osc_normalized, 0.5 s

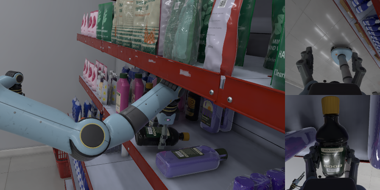R 519 -589 1162, 26 20 -94, -80 -51 -33, 69. L 615 241 1033, 0 0 -100, 0 -100 0, 104. Camera -275 -827 1546, 90 36 -26, 38 -92 7

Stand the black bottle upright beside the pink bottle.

[0.042, 0.372, 0.088, -0.173, -0.472, -0.282, -0.14, 0.000, 0.000, 0.000, 0.000, 0.000, 0.000, -1.00]
